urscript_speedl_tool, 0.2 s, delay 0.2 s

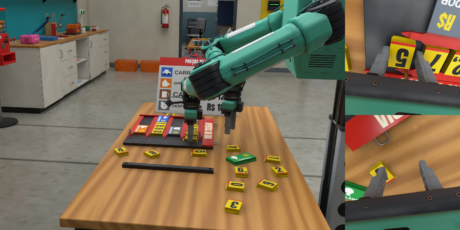R 236 476 1455, 0 100 1, 42 -1 91, 58. L 81 515 1461, 0 100 0, 10 0 100, 45. Base. Camera 1403, 0 28 96, 100 -1 0

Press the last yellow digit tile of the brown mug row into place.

speedl(in_tool([0.002, -0.001, -0.001, 0.00, 0.00, 0.00]), a=5) # right
rq_move(120) # right
speedl(in_tool([0.001, -0.004, -0.078, 0.00, 0.00, 0.00]), a=5) # left
rq_move(150) # left
set_base([0.000, 0.000, 0.00])
